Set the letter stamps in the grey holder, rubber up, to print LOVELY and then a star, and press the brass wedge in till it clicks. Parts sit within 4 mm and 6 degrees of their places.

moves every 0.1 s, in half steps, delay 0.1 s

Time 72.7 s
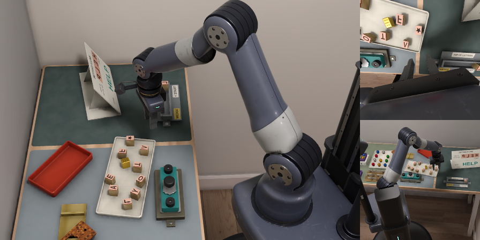C547 R481795519500600501467499594034e530678483

R481514375500582500500
R483520381498570501500
R485528396498556501500
R489534423500540500500
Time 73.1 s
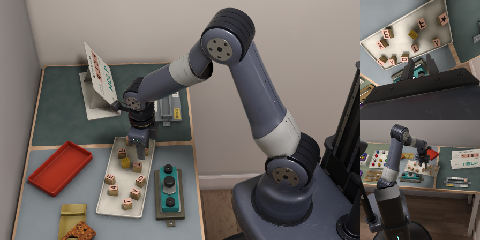C547 R477798492500600501528499596034e528675471

R491534455500524500500
R497524481498512501500
hold
hold
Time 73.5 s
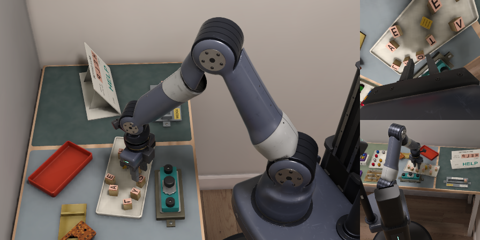C547 R475805480500600501547499588034e522677467

hold
R500500500
R500502500
R499508503499500498500
R499516503
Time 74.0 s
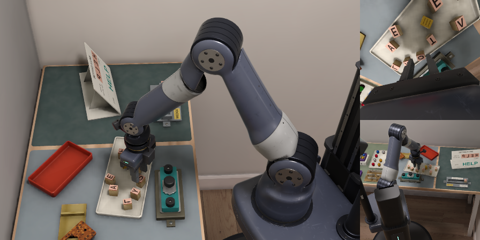C547 R475805480500600500548500588034e522678467

R501522502
R500524500
R500518500
R500512500
